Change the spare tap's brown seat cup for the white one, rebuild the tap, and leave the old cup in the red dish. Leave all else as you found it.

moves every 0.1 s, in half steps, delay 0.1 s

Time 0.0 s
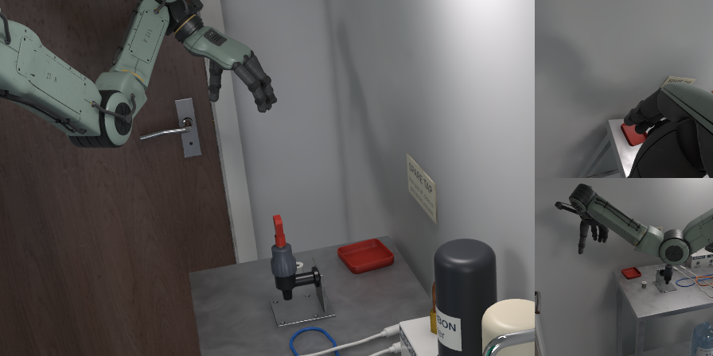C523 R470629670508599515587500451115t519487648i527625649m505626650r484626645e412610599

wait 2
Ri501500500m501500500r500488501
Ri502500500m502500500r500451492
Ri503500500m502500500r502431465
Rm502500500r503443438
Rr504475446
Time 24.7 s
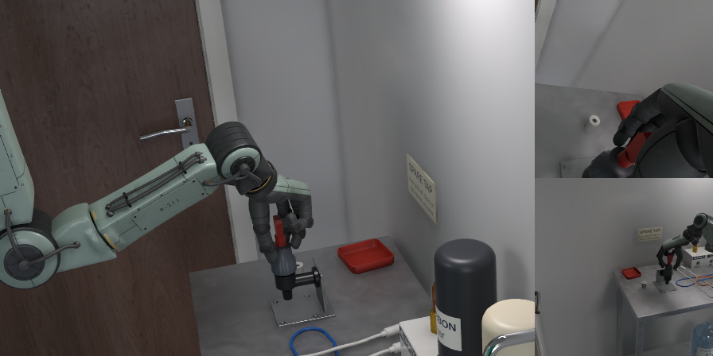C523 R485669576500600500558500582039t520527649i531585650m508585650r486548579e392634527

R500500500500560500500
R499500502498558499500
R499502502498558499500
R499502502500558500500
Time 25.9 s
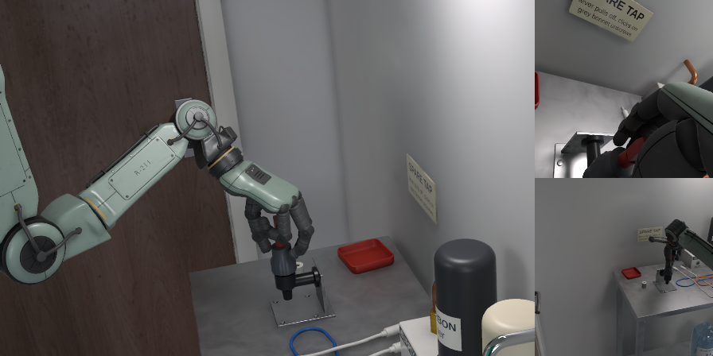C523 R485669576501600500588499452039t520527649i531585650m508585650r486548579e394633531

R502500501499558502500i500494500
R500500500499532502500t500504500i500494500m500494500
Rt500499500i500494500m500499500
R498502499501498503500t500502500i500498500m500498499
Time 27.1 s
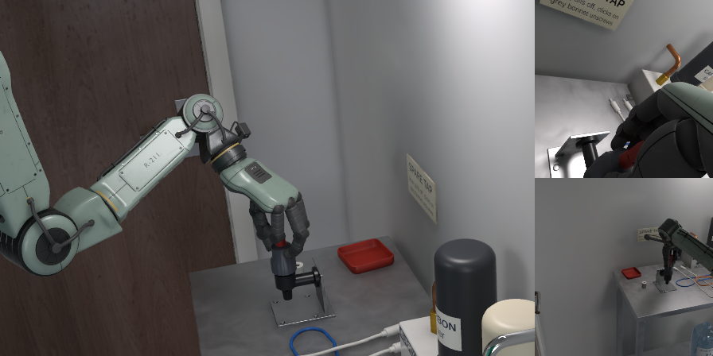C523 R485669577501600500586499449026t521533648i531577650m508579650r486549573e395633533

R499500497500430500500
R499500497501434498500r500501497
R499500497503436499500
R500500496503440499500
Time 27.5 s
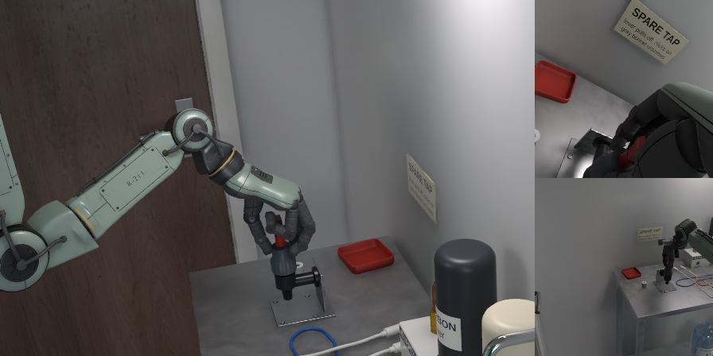C523 R485669577500600499600500500025t521533648i531577650m508579650r486550570e386634525

R500500496501440498500t499520494r500501498
R501500498500440500500
R502500497500442500500
R502500497500440500500
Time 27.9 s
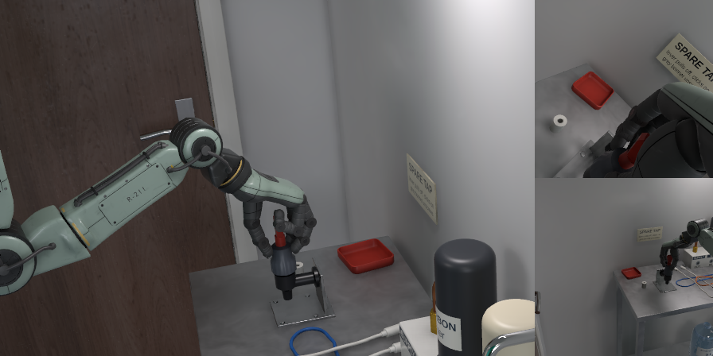C523 R485669577500600500590500544025t521533648i531577650m508579650r486551567e384634525

R502500497500438500500
R504500498500438500500
R504500498502432501500
R504500498502426501500
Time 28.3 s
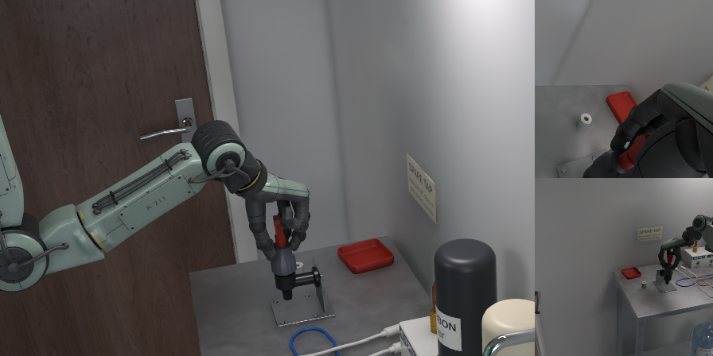C523 R485669576500600500561500579025t521533648i531576650m508579650r486551567e390634527

R505500499500422500500
R505500499500416500500
R505500499500418500500
R505500499500426500500
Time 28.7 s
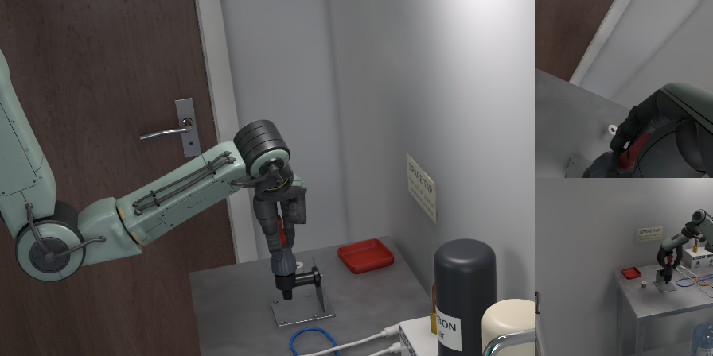C523 R485669576500600500507500600025t521533648i531576650m508579650r486551567e406632530

R507500500501442503500
R506500501501468503500
hold
R504500500
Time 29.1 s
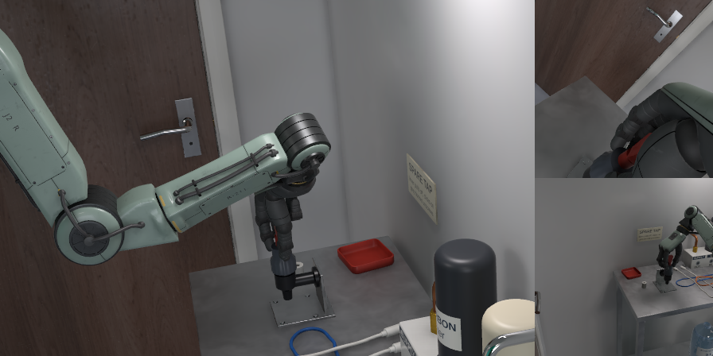C523 R485669576499600501466499594025t521533648i531577650m508579650r486551567e418629532

hold
R502500501
Rt498520494m500490497
hold
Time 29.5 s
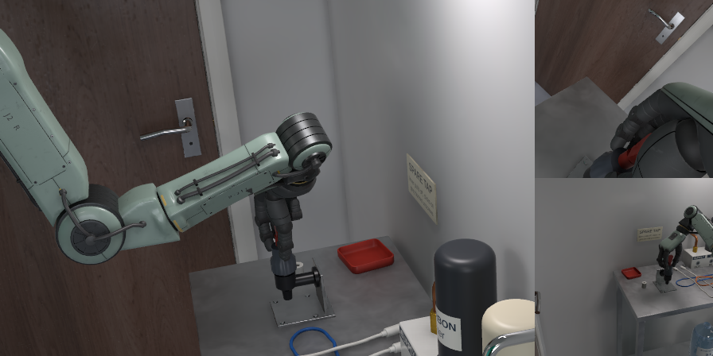C523 R485669576499600501466499594025t521533648i531576650m508579650r486551567e418629532

hold
Rt499514497i498493498m500493498
R506500501500502500500t500504499i500498499m500498499
Rt501500500i500501500m499500500
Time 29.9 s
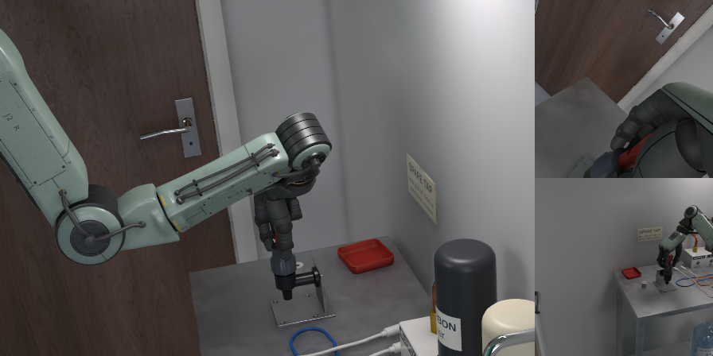C523 R485669576499600501466499594026t520533648i531577650m508579650r486551567e418629532

Rt500499500m500501500
hold
R504500500501506498500t499499500i500501500m500501500
R502500501501528498500t500497500i500503500m500503500
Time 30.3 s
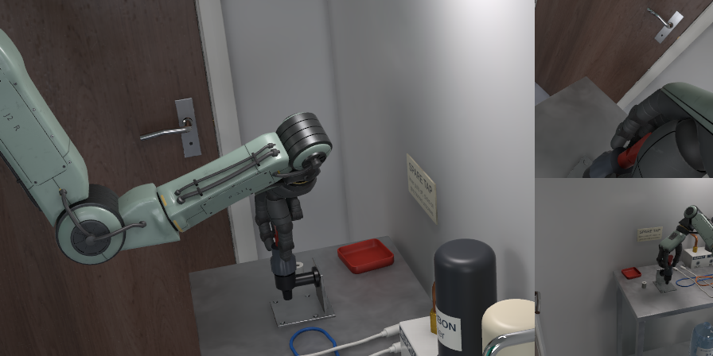C523 R485669576499600500467499594029t521531649i532579650m508581650r486551567e419629532

R500500500500554500500t499494500i499507500m500505500r500498504
R498500499500572500500t499495500m500504500r500497507
R498500499498582499500t499499500i499503500r500498509
R497500501499582497500r500499507
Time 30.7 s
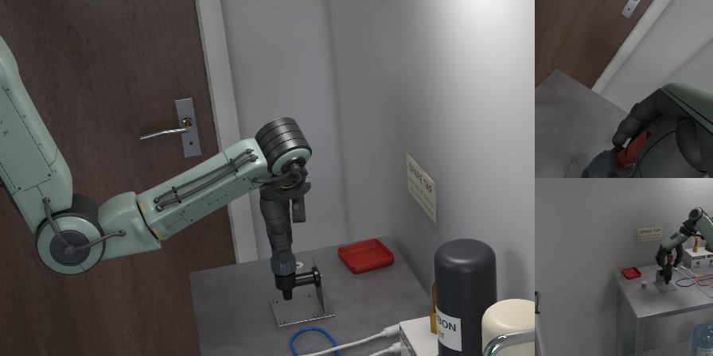C523 R486669576499600500502500600040t520526649i531585650m508585650r486549571e409632530

R499500502501578498500r500500505
R500500500501572498500
R500500500501568498500r500500502
R500500500501564498500
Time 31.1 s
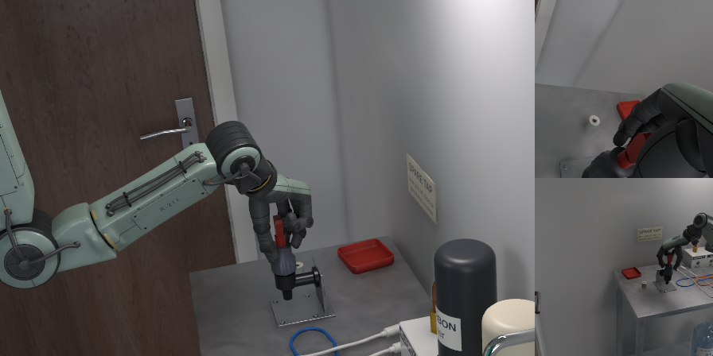C523 R485669576500600500557500582040t519527649i531585650m508586650r486548578e392634527

R499500502498560499500
R499500502498558499500
R499500502499558497500
R499500502500558500500
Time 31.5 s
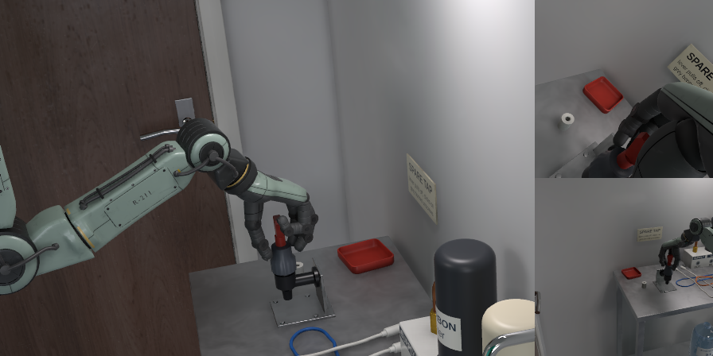C523 R485669576500600500588500547039t519527649i531585650m508586650r486548580e385634525

R499500502500558500500
R500500500500560500500
R502500501500562500500
R501500503500564500500
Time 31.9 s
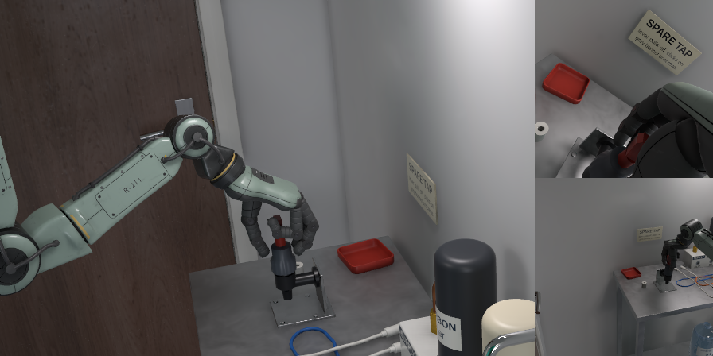C523 R485669576500600500600500504039t519527649i531585650m508586650r486548580e385634525

R501500503499570502500
R501500503499576502500
R501500503499578502500t500503500i500496500m500497500
R500502500499572502500t500505500i500494500m500494500
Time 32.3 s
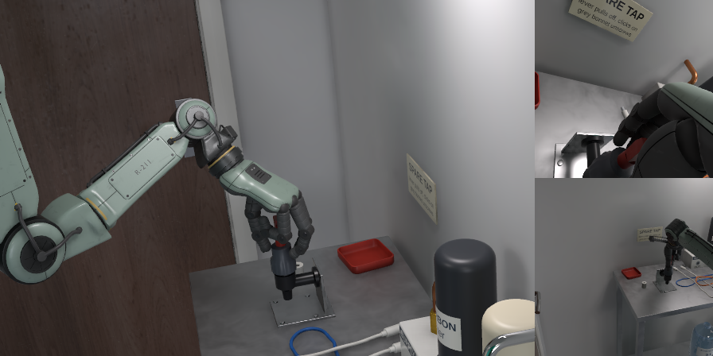C523 R485669576501600501588499452039t519527649i531585650m508586650r486548580e394633531

R500500500499558502500t500505500i500494500
R500500500499532502500t500505500i500493500m500494500
R500500500t500504500i500493500m500499500
Rt500504499i500497499m500496498
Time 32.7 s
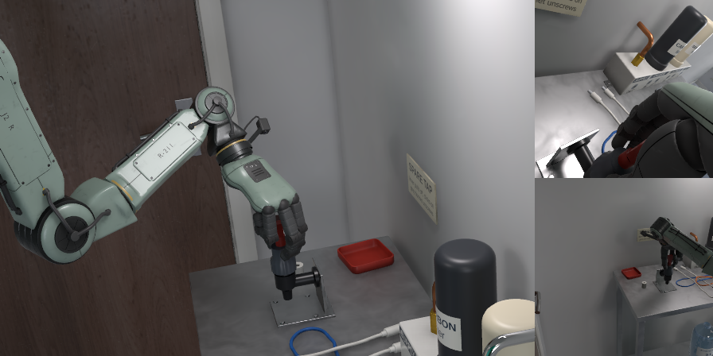C523 R486669577501600500561499421029t519532649i531579651m508581651r486548580e402632540

R500500500499498502500t501512497i499494498m500493497r500500497
Rt501515496i499493497m500492497
R500500500500490500500t501515496i499491497m500492497r500500496
R500500500500466500500r500500497
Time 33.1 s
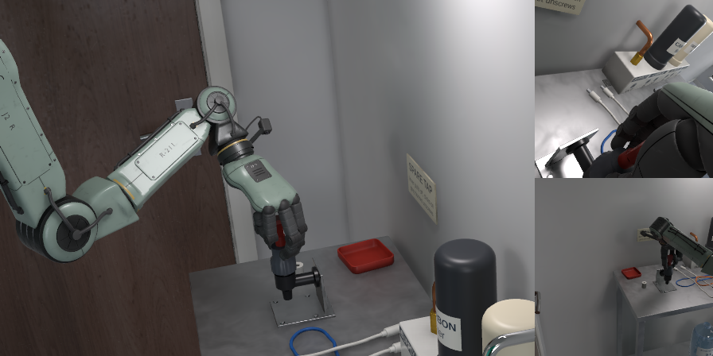C523 R486669576500600499561499421026t520533649i531578650m508579650r486548577e403632540

R498500499500444500500r500500497
R498500499500430500500t502515496i498492498r500501497
R498500499501422498500t502518495i498491497m500491497r500501497
R498500499503424499500t502520494i498490497m500490497r500501497
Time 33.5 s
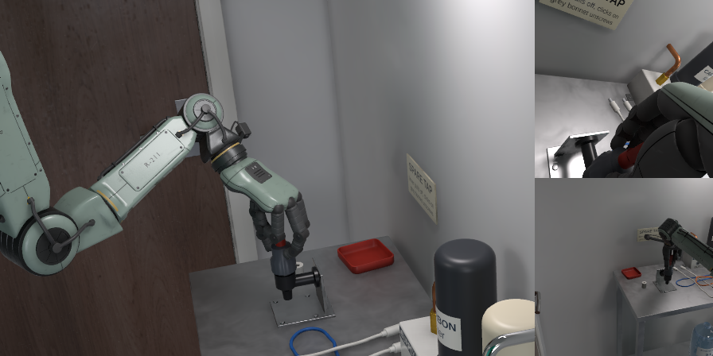C523 R485669576500600499586500449026t520533649i531577650m508579650r486549573e395633533

R498500499501430498500t501521494i498489497r500501497
R501500498501434498500r500501497
R501500498500438500500
R501500498500442500500r500501498
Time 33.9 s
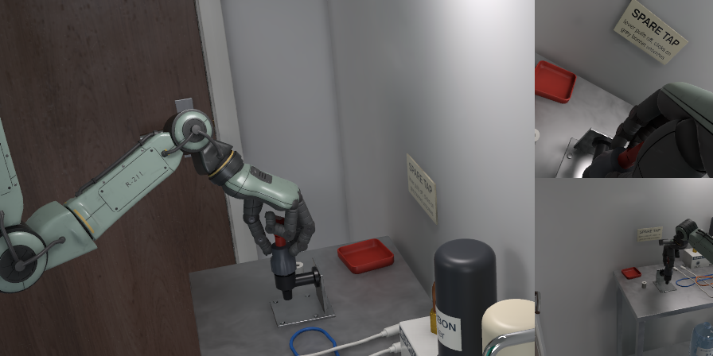C523 R485669576500600500600500501025t520533648i531577650m508578650r486550569e386634525

R501500498503442499500
R501500498503440499500
R501500498500440500500
R501500498500442500500
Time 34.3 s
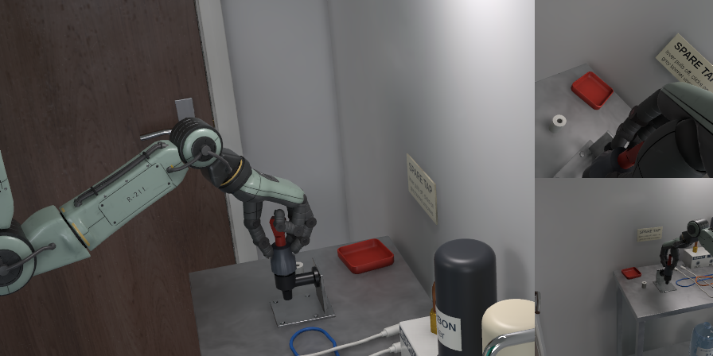C523 R485669576501600500590499544025t520533648i531577650m508578650r486551567e384634524

R501500498502440501500
R503500499502438501500
R503500499499432502500
R503500499499428502500
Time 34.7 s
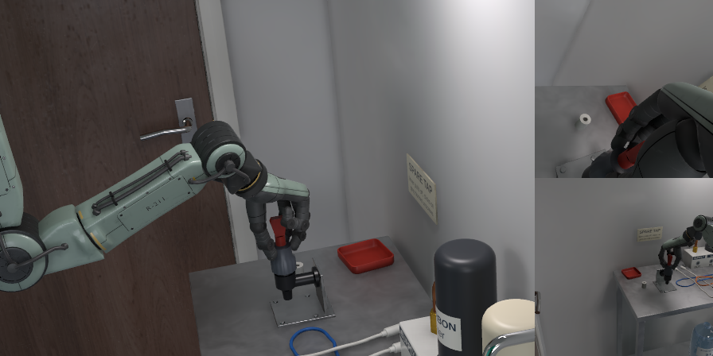C523 R485669576501600501561499579025t520533649i531577650m508578650r486551567e390634527

R503500499501422503500
R503500499501416503500
R503500499499418502500
R503500499499426502500
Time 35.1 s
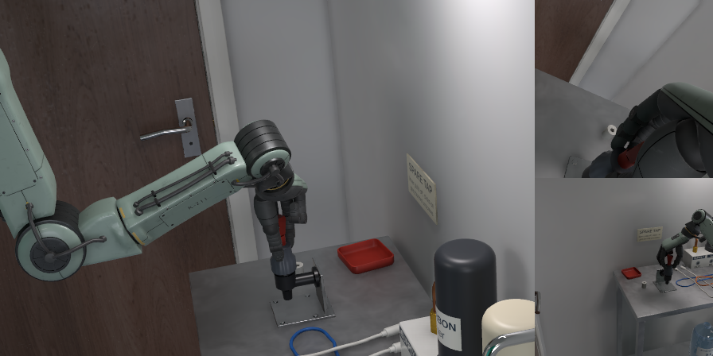C523 R485669576501600501507499600025t520533648i531577650m508578650r486551567e406632530

R504498500499442502500
R503498499499470502500
hold
hold
